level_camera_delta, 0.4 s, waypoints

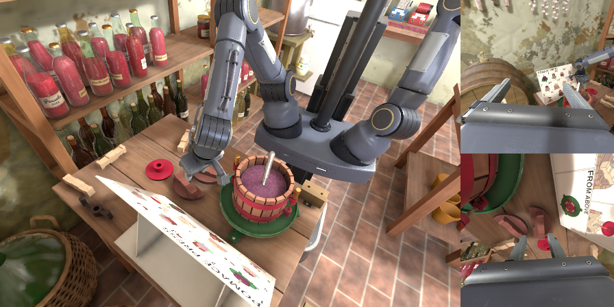R -63 549 442, -23 94 25, -75 -1 -66, 44. L 517 239 322, -87 7 -48, -47 14 87, 110. Base. Camera 1439, 5 72 69, 100 -7 0

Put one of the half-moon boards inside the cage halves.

R481571504507497506500 L500500500500500500500 B500500500
